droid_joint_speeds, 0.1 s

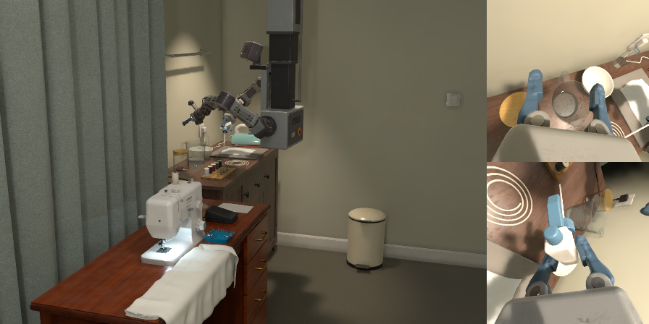R joints 148 -4 -16 106 -68 -22 47, 404 -88 207, 12 73 -67, 25 63 73, 20. L joints 144 42 47 111 30 5 136, 510 149 264, 76 -36 -54, -43 -90 -1, 72. Torso joints 562. Base. Camera -1070 3024 776, 39 -89 -22, -92 -40 0

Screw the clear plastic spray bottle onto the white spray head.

[0.30, 0.24, -0.47, -0.09, -0.20, -0.40, -1.44, 1.00, -0.30, -0.69, 0.21, -0.20, 0.01, 0.45, 0.45, 0.00, 0.004, 0.000, 0.000, 0.00]
